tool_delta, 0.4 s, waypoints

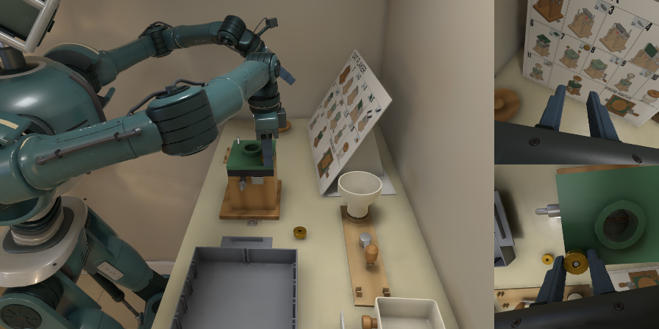R 11 455 772, 0 100 -1, -4 1 100, 29. L 88 373 1067, 70 70 12, 17 -1 -99, 29. Base. Camera 618, -4 52 85, 100 8 0

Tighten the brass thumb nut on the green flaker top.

R501502500500500599471 L500500500 B500500500
